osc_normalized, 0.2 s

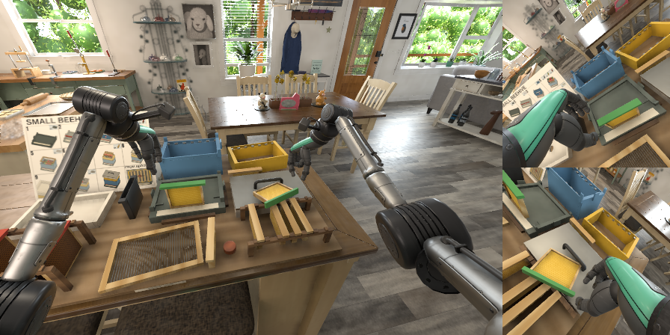R 617 -243 1050, -31 7 -95, 87 41 -25, 17, tips 15 23 125, 16 68 126, 6 44 74, -10 40 66, -21 39 60. L 598 185 1140, 2 -3 -100, -100 -7 -2, 42, tips 15 -18 125, 21 -74 126, 4 -75 126, -12 -76 121, -27 -77 109. Base. Head -8 32. Camera 102 -12 1438, 82 -12 -55, -14 -99 0

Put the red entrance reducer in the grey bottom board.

[0.003, -0.006, -0.034, 0.000, 0.000, 0.000, 0.80, 0.000, 0.003, 0.000, 0.001, -0.014, 0.000, 0.000, -0.001, 0.006, 0.000, 0.006, 0.001, -0.002, 0.007, 0.000, 0.000, 0.000, 0.000, 0.000, 0.000, 0.000, 0.27, 0.000, -0.004, 0.005, 0.000, -0.007, -0.001, 0.000, 0.002, 0.000, 0.000, 0.000, 0.000, 0.000, 0.000, 0.000, 0.000, 0.000, 0.000, 0.000, 0.000]
